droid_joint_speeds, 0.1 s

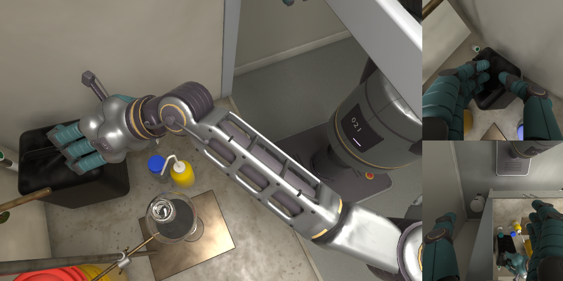R joints 14 -10 16 105 -17 85 -86, 444 -327 1422, 0 0 -100, 0 100 0, 202, tips 0 -119 232, 37 116 235, 0 116 235, -37 116 235. L joints 16 85 82 77 -126 53 100, 1016 -191 1205, 73 -39 -55, -65 -64 -41, 24, tips 0 32 231, 37 -20 232, 0 -21 232, -37 -36 235. Torso joints 173. Camera 796 168 1786, -13 -36 -93, -93 37 -2

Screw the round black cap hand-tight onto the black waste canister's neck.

[0.00, 0.00, 0.01, 0.00, 0.00, 0.00, 0.01, 0.00, 0.000, 0.000, 0.000, 0.000, 0.000, 0.000, 0.000, 0.000, 0.000, 0.000, 0.000, 0.000, 0.01, 0.00, 0.00, 0.01, -0.01, -0.01, 0.01, 0.96, 0.000, 0.000, 0.000, 0.000, 0.000, 0.000, 0.000, -0.011, -0.002, 0.000, -0.017, -0.003, 0.000]
